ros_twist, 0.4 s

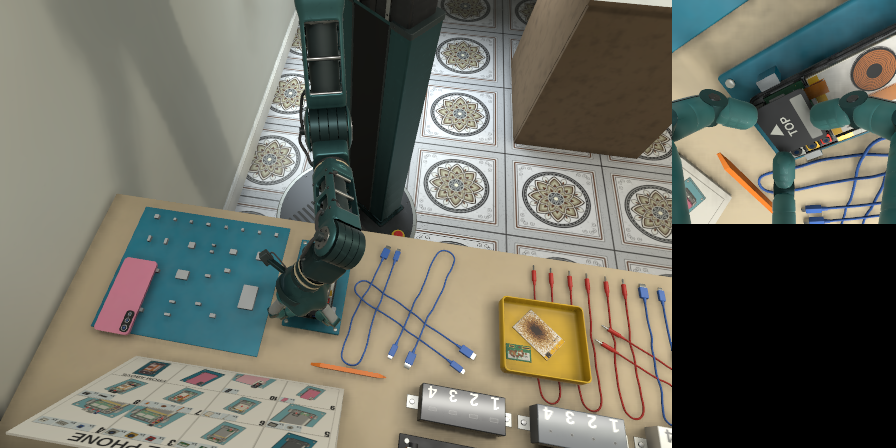R 421 341 35, 0 0 -100, -94 35 0, 43, tips 0 -30 137, 26 15 137, -26 15 136. Base. Camera 546 582 860, -31 -37 -88, -75 67 -1

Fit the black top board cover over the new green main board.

twist: {linear: {x: 0.000, y: -0.001, z: -0.013}, angular: {x: 0.00, y: 0.00, z: -0.01}}
gripper: {position: 0.028}
thumb: {thumb_x: 0.000, thumb_y: -0.004, thumb_z: 0.001}
index: {index_x: 0.006, index_y: 0.002, index_z: 0.003}
middle: {middle_x: -0.005, middle_y: 0.002, middle_z: 0.003}
cmd_vel: {linear: {x: 0.000, y: 0.000}, angular: {z: 0.000}}
